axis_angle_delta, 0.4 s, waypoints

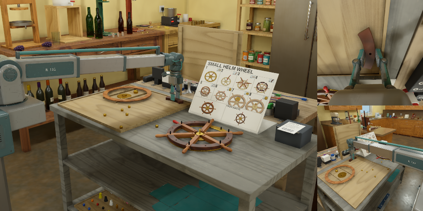R 965 -132 32, 0 0 -100, 100 0 0, 28. Camera -558 -1486 703, 67 66 -33, 70 -72 0

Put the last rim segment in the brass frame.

position: -0.9 -0.9 3.6; rotation: -0.07 -0.04 -1.00 0.2; gripper: 1.7
